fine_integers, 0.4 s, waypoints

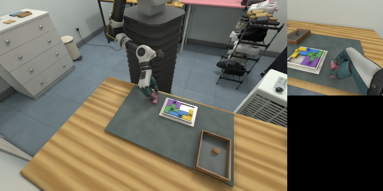R 331 -345 48, 53 15 -84, 28 -96 1, 13, tips 15 27 125, 15 67 125, 7 44 74, -10 40 66, -21 39 60. Base. Camera 632 -685 569, -49 43 -76, 69 73 -4
33141,-34473,4750,-29132,-4113,-8689,1342,1465,2677,12467,1518,6662,12537,659,4376,7409,-963,3975,6630,-2103,3930,5956,0,0,0

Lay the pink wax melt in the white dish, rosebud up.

33137,-34510,4050,-29125,-4117,-8703,1174,1476,2979,12469,1512,6398,12536,653,4392,7419,-965,3980,6628,-2127,3975,5910,0,-1,-2
